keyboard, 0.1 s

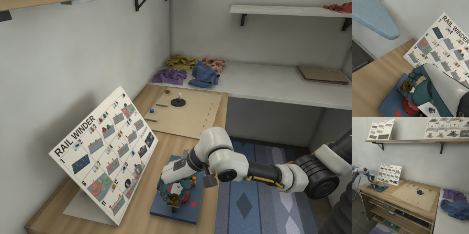R -1 559 430, 0 100 -1, -100 0 7, 21, tips 14 29 124, 25 66 125, 6 64 124, -10 41 57, -21 40 51. Base. Camera 642, 0 54 84, 100 0 0

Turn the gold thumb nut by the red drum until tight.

> a1 s1 e12 x14
